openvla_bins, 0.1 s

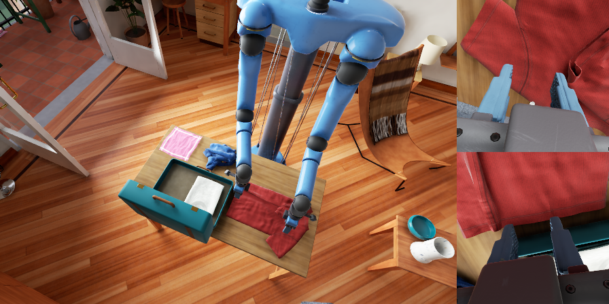R 59 225 1309, -7 58 81, -38 74 -56, 42. L 303 385 1222, -12 68 72, 36 -65 67, 48. Base. Camera 1310, 4 -53 -85

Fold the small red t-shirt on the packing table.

123 138 122 117 124 130 113 123 137 122 121 125 129 123 128 128 128
